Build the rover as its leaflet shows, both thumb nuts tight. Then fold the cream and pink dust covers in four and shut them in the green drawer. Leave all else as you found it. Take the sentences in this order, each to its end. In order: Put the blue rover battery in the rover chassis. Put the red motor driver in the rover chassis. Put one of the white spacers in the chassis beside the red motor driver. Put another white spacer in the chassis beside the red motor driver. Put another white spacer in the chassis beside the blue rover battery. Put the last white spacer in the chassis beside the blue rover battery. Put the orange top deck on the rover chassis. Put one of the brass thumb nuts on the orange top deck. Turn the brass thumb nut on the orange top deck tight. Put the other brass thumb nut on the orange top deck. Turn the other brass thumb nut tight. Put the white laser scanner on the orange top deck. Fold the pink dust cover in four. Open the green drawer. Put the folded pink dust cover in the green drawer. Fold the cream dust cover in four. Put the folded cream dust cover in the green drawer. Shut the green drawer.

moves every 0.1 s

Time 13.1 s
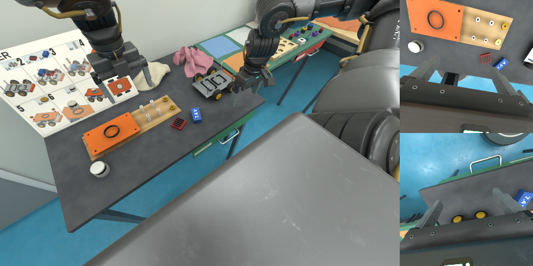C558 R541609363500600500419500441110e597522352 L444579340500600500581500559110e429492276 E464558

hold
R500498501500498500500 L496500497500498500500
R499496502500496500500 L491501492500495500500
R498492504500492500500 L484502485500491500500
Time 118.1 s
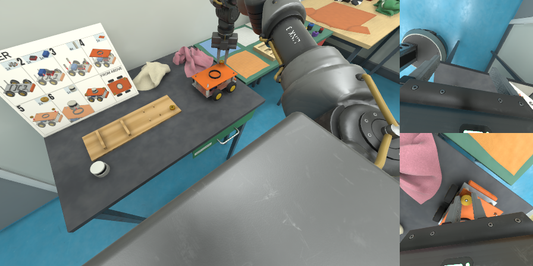C558 R524611428500600500599500487023e539533369 L357589255500600500434500576110e355504196 E464558

hold
R499503500500508500500
R500503500500517500500e502500500
R500503500500529501500e503497499
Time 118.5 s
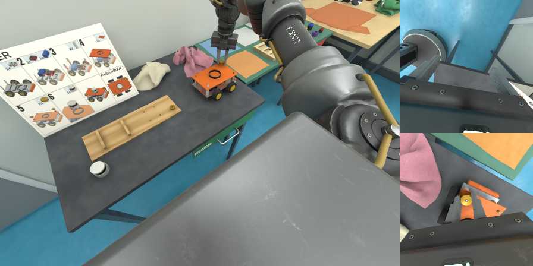C558 R524611428500600500596500471023e540533369 L357589255500600500434500576110e356504196 E464558

R500503500500539501500
R500503500500544500500e501503501
R500503500500546500500e500502500
R500503500500545500500e501500500
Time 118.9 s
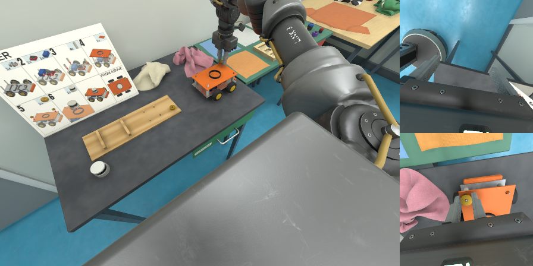C558 R524611428500600500568500426023e540533369 L357589255500600500434500576110e355504196 E464558

R500503500500545500500
R500503500500545500500e500501500
R500503501500546500500e502500501
R500503501500546501500
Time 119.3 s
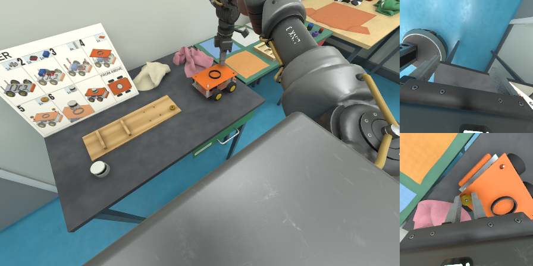C558 R524611428500600500502500400023e540533369 L357589255500600500434500576110e356504196 E464558

R500503501500542500500e501502501
R500503501500528500500
hold
hold
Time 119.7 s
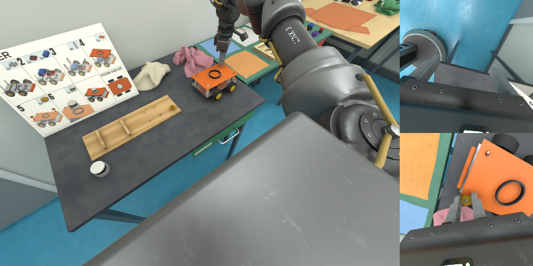C558 R524611428500600500470500404023e539533369 L357589255500600500434500576110e356504196 E464558

hold
R500503501500520500500e502498500
R500503501500539500500
R500503501500548500500e502501501
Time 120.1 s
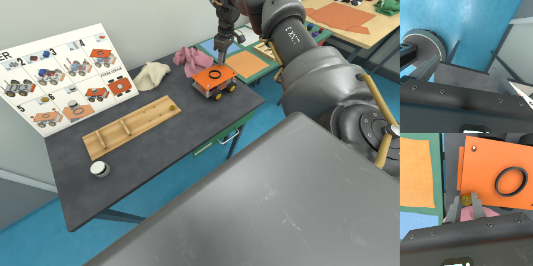C558 R524611428500600500440500420023e539533369 L357589255500600500434500576110e356504196 E464558

R500503501500549500500
R500503501500549500500e501500500
R500503501500549500500
R500503501500549500500e502499500
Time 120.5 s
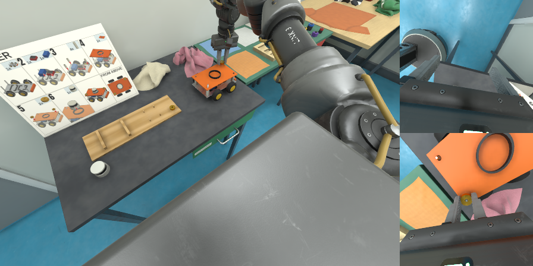C558 R524611428500600500403500478023e539534369 L357589255500600500434500576110e356504196 E464558

R500503501500549500500
R500503501501550500500e500504499
R501503501500547500500
R501503501500530500500
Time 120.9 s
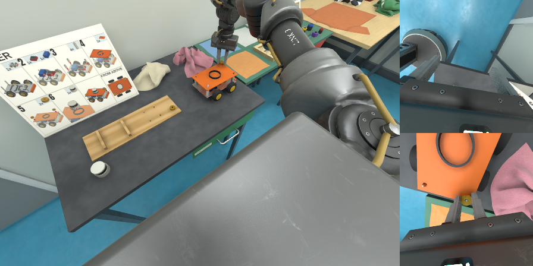C558 R524612428500600500409500542023e539535369 L357589255500600500434500576110e355504196 E464558

hold
hold
hold
R501503501500500500513
hold
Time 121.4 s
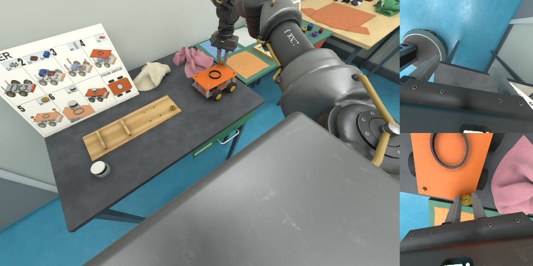C558 R524612428500600500411500546026e539536369 L357589255500600500434500576110e356504196 E464558

hold
hold
R499498500500496500500
R499495499500489500500
